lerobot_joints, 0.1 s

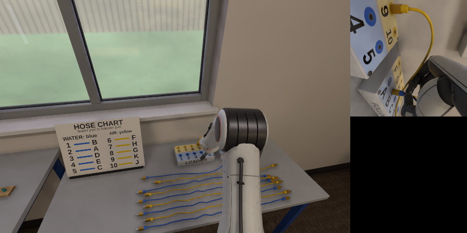R joints 14 35 108 -133 44 68, 687 -334 81, -2 -82 -57, 100 -5 4, 0, tips 24 56 155, 26 74 157, 9 63 90, -14 60 80, -31 59 73. Torso joints 468. Base. Camera 29 140 774, 82 -15 -56, -18 -98 0
{"j1.pos": 14.4, "j2.pos": 34.8, "j3.pos": 107.9, "j4.pos": -133.1, "j5.pos": 44.2, "j6.pos": 67.8, "grip.pos": 0, "thumb_x.pos": 23.9, "thumb_y.pos": 56.5, "thumb_z.pos": 154.9, "index_x.pos": 26.5, "index_y.pos": 74.4, "index_z.pos": 156.5, "middle_x.pos": 9.3, "middle_y.pos": 63.4, "middle_z.pos": 89.8, "ring_x.pos": -14.0, "ring_y.pos": 60.3, "ring_z.pos": 79.9, "little_x.pos": -30.9, "little_y.pos": 59.1, "little_z.pos": 72.5, "t1.pos": 468.4, "forward.pos": 0.0, "left.pos": 0.0, "turn_left.pos": 0.0}

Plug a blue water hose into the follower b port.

{"j1.pos": 13.3, "j2.pos": 33.8, "j3.pos": 108.3, "j4.pos": -131.2, "j5.pos": 44.6, "j6.pos": 66.2, "grip.pos": 3, "thumb_x.pos": 23.9, "thumb_y.pos": 45.5, "thumb_z.pos": 154.9, "index_x.pos": 24.5, "index_y.pos": 88.4, "index_z.pos": 156.5, "middle_x.pos": 9.3, "middle_y.pos": 62.4, "middle_z.pos": 98.8, "ring_x.pos": -14.0, "ring_y.pos": 57.3, "ring_z.pos": 91.9, "little_x.pos": -29.9, "little_y.pos": 56.1, "little_z.pos": 82.5, "t1.pos": 468.4, "forward.pos": 0.0, "left.pos": 0.1, "turn_left.pos": 0.0}
